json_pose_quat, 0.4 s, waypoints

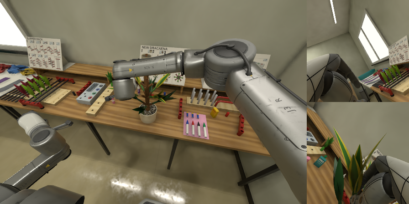R 619 256 290, 38 -4 -92, 86 39 34, 0, tips 17 40 134, 18 61 135, 7 49 68, -11 46 61. L 353 638 261, 34 64 -68, -15 -68 -72, 14, tips 15 -29 134, 17 -72 135, 7 -47 80, -11 -44 71. Base. Camera 135 22 713, 71 16 -69, 22 -98 0
{"right": {"position": [0.619, 0.256, 0.290], "rotation": [0.173, 0.547, 0.814, 0.092], "gripper": 0.000, "thumb": [0.017, 0.040, 0.134], "index": [0.018, 0.061, 0.135], "middle": [0.007, 0.049, 0.068], "ring": [-0.011, 0.046, 0.061]}, "left": {"position": [0.353, 0.638, 0.261], "rotation": [0.375, -0.907, 0.138, -0.131], "gripper": 0.014, "thumb": [0.015, -0.029, 0.134], "index": [0.017, -0.072, 0.135], "middle": [0.007, -0.047, 0.080], "ring": [-0.011, -0.044, 0.071]}, "base": [0.000, 0.000, 0.000]}

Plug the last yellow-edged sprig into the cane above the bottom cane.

{"right": {"position": [0.626, 0.245, 0.286], "rotation": [0.230, 0.535, 0.808, 0.089], "thumb": [0.018, 0.050, 0.130], "index": [0.019, 0.051, 0.131], "middle": [0.007, 0.049, 0.067], "ring": [-0.011, 0.045, 0.061]}, "left": {"rotation": [0.376, -0.907, 0.138, -0.131], "ring": [-0.011, -0.043, 0.070]}}
